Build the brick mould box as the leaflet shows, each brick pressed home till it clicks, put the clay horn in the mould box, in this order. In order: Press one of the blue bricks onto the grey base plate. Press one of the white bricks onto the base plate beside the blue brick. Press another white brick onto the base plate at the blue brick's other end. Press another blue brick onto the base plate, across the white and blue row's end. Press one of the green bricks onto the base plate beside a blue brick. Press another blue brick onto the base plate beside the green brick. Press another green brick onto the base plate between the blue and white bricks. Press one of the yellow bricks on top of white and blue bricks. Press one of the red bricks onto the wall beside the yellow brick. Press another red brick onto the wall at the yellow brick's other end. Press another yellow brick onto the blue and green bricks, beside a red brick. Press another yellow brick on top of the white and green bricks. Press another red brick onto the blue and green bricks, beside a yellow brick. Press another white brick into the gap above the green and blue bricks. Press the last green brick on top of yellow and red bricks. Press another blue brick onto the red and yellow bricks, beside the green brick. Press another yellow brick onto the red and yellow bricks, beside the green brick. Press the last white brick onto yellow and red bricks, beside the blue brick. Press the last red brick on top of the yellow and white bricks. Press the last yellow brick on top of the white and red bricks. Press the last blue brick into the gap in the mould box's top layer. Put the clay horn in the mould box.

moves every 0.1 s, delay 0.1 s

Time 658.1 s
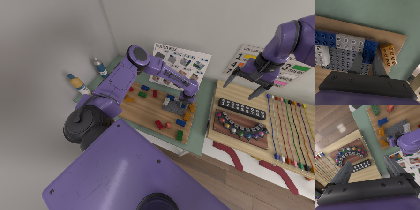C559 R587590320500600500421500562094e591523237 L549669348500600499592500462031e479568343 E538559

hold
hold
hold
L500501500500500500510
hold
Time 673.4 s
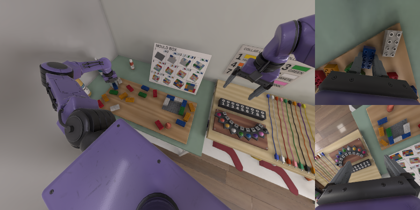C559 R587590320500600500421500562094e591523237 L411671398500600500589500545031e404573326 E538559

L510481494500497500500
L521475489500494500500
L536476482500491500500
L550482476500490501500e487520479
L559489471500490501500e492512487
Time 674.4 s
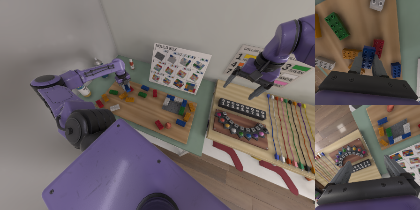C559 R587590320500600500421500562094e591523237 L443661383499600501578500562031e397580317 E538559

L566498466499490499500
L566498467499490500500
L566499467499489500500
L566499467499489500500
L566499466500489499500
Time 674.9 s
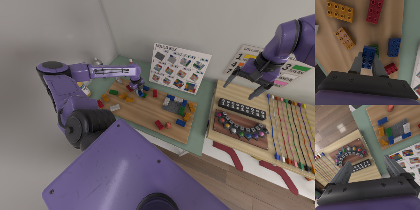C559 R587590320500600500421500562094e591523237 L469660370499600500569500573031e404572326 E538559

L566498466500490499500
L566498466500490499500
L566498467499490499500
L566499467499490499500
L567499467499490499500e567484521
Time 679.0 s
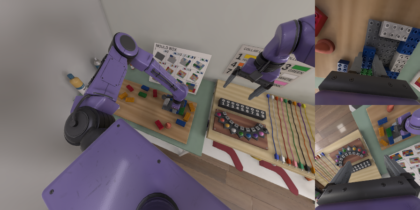C559 R587590320500600500421500562094e591523237 L532668339500600500538500592031e468559345 E538559

L500502501
hold
hold
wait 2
L500509500
L500515500
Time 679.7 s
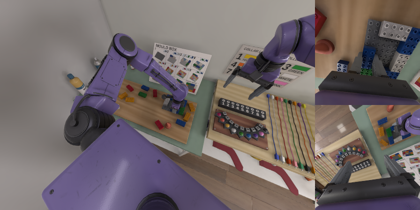C559 R587589320500600500421500562094e591523237 L532668339500600500539500592031e468559345 E538559

L500519500
L500520500
L500519500
L500517500
L500510500
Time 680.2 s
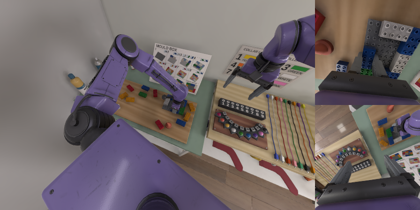C559 R587589320500600500421500562094e592523238 L533669340500600501539499592031e470560347 E538559

L499502500
L499500500
hold
L500500500
hold
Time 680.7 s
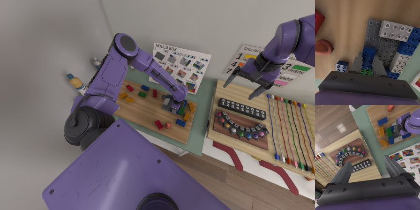C559 R587589320500600500421500562094e591523237 L532669339500600501539499592031e468559345 E538559

hold
hold
L500500500499500500510
hold
hold
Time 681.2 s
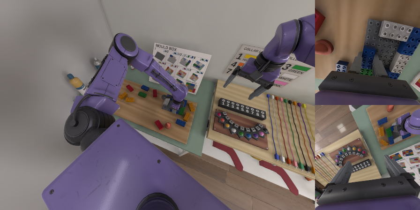C559 R587589320500600500421500562094e591523237 L532669339500600500539500592041e468559345 E538559

hold
L499495500e495500501
L498485501
L488478507500501500511
L473477516
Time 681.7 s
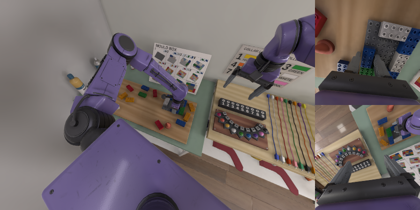C559 R587590320500600500421500562094e591523237 L531667339500600500539500592041e467559345 E538559

L457481525e451490501
L447488531500501500500e442497500
L442493534e439502497
L440497534500502501500e438504493
L440498535e441508490
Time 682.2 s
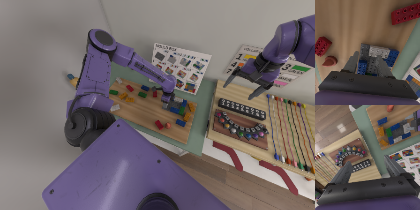C559 R587590320500600500421500562094e591523237 L514661349501600500540500592052e449556345 E538559

L440498534
L440498535500501501500
L439499535
L441500535500501500500
L443502533500501500500e455520478
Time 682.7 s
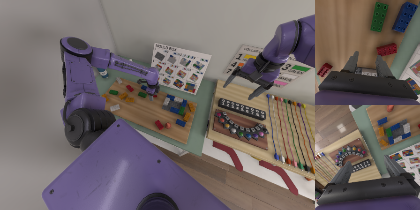C559 R587590320500600500421500562094e591523237 L491660363500600500542500591052e426559340 E538559

L451506528
L463510521500501501500
L477510514501501501500
L489508507
hold
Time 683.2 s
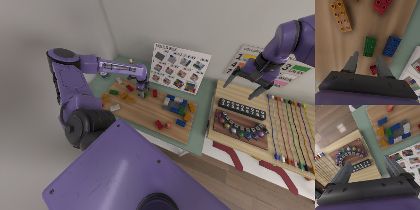C559 R587590320500600500421500562094e591523237 L475663373500600500543500590052e414565334 E538559

L499501500
hold
hold
L501508500
L502516500500499500500
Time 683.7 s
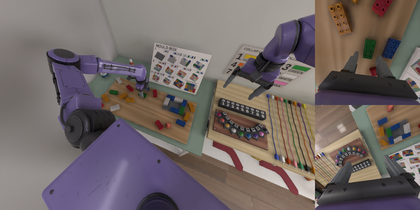C559 R587590320500600500421500562094e591523237 L474663373500600500543500590052e413566334 E538559

L502520500
L501518500
L500514500
L500509500
L500505500
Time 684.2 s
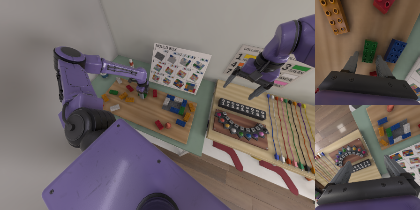C559 R587590320500600500421500562094e591523237 L474670373500600500543500591052e417565336 E538559

hold
hold
L500500500500500500460
L500500500500500500460
L500500500500500500460
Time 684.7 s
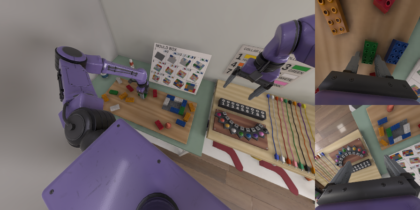C559 R587590320500600500421500562094e591523237 L474671373500600500543500591031e418565337 E538559

L500500500500500500490
L500499500500500500490
L500495500500500500490
L501489499
L509480494
L519474487500499500500
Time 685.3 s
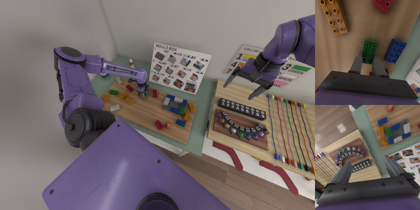C559 R587590320500600500421500562094e591523237 L475669373500600500542500591031e417565336 E538559

L535475477
L548481468e525485512
L557488462500499500500e537483517
L561492459499498500500e547485519
L563494459e552484518
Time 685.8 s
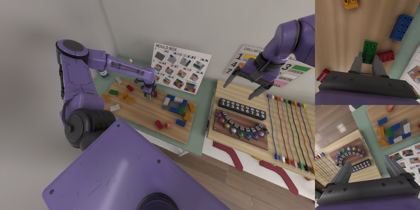C559 R587590320500600500421500562094e591523237 L490661363499600501541500591031e422560339 E538559

L563495458e558486516
L561497459500499499500e559487512
L558500461e558491509
L546505468e548498506
L534508477
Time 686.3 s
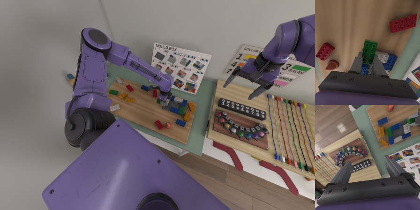C559 R587590320500600500421500562094e591523237 L514660347499600500540500592031e444555345 E538559

L519509487499499499500
hold
hold
L500500499500500500500
hold
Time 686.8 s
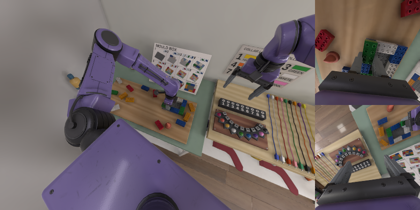C559 R587590320500600500421500562094e591523237 L520662343500600500539500592031e454556346 E538559

hold
L500506501
L501512501
L502515501
L503515501
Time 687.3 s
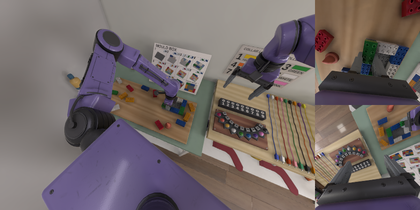C559 R587590320500600500421500562094e591523237 L520664343500600500539500592031e455556346 E538559

L502512501
L501510501
L500506500
hold
hold
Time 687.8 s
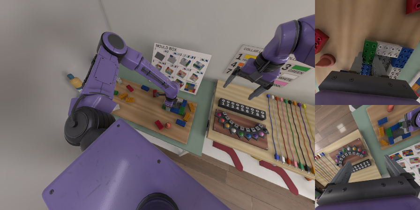C559 R587590320500600500421500562094e591523237 L521668343500600500539500592031e458559346 E538559

hold
L500508500500500499500
L500515500
L500518500499500498500
L500520500
L500518500498500498500
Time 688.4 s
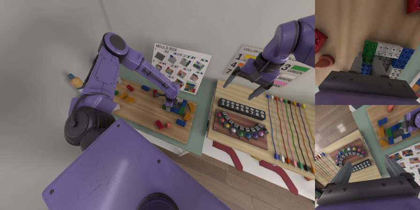C559 R587590320500600500421500562094e592523238 L522670344500600501539499592031e459559347 E538559

L500517500
L499509500499500500500
L499502500500500502500e499501500
L499500500
hold
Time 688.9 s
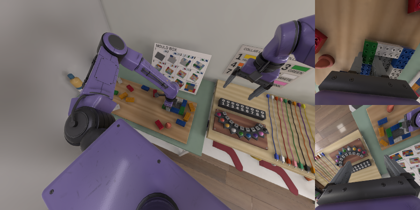C559 R587590320500600500421500562094e591523237 L521669344502600500539499592031e458559347 E538559

hold
hold
hold
hold
hold
L500500500500500501510
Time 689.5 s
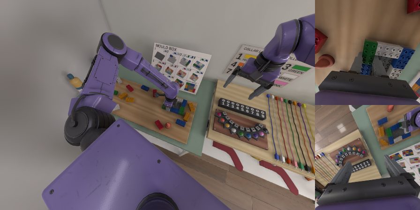C559 R587589320500600500421500562094e591523237 L521669343501600500539499592031e457559346 E538559

hold
hold
hold
L500498500
L500489500
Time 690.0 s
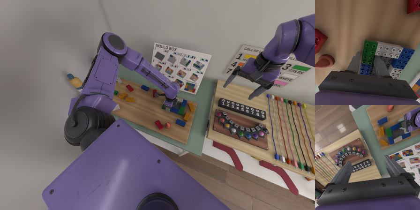C559 R587589320500600500421500562094e591523237 L521669343500600500539500592041e458559346 E538559

L497480500
L483475504500497500500
L465476508500495500511
L448483514500493500500e440493492
L438490516499493500500e432501488
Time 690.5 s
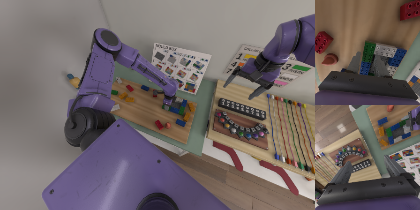C559 R587590320500600500421500562094e591523237 L517662344500600501537499593044e451555345 E538559

L434496517499492500500e429511484
L432499517500492501500e427515478
L432499517500492501500e426523471
L431500517500492501500e425535462
L432500517500493501500e422553450
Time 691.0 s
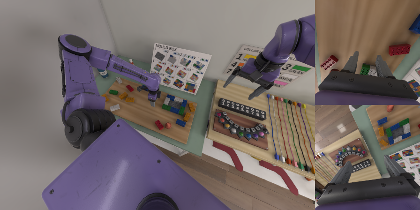C559 R587590320500600500421500562094e591523237 L492660351500600500527500596052e423558339 E538559

L433500516500493500500e428575437
L434501515500493500500e441583429
L432501515500493501500e458574430
L433503516500493501500e473555438
L435505515500493502500e483537450
